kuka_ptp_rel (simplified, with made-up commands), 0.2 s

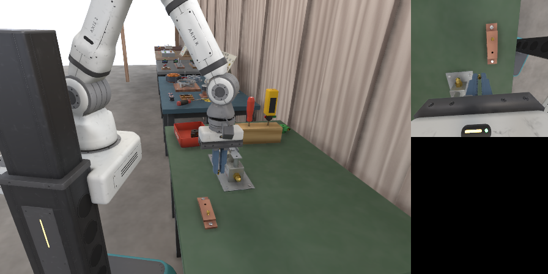R joints 100 24 126 -1 30 63, -16 -408 947, -1 1 -100, -32 95 1, 8. Torso joints 552. Base. Camera -617 -439 1310, 91 11 -41, 12 -99 2

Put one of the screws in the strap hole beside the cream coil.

PTP_REL {A1 -4.85, A2 -0.38, A3 -2.97, A4 0.16, A5 3.38, A6 4.69}
GRIP(0.2)
